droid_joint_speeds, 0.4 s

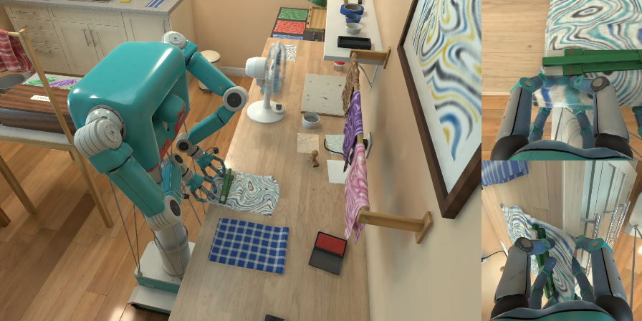R joints 31 10 -101 102 -15 -98 -27, 246 -18 917, 68 2 -73, -52 71 -47, 30, tips 0 -22 122, 21 0 122, 0 21 122, -21 0 122. L joints 68 1 -139 113 -162 96 117, 245 119 913, 67 1 -74, 53 -70 47, 35, tips 0 24 123, 24 0 123, 0 -24 123, -24 0 123. Torso joints 680. Base. Camera 582 -909 2011, -16 71 -69, 98 22 -1

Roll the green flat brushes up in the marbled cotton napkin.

[0.00, 0.00, 0.00, 0.01, 0.00, -0.01, 0.00, 0.85, 0.000, 0.028, 0.000, -0.028, 0.000, 0.000, 0.000, -0.028, 0.000, 0.029, 0.000, 0.000, 0.01, 0.01, 0.01, 0.02, 0.01, -0.02, 0.00, 0.83, 0.000, -0.028, 0.000, -0.029, 0.000, 0.000, 0.000, 0.012, 0.001, 0.027, 0.000, 0.000, 0.000, 0.000, 0.000, 0.000]
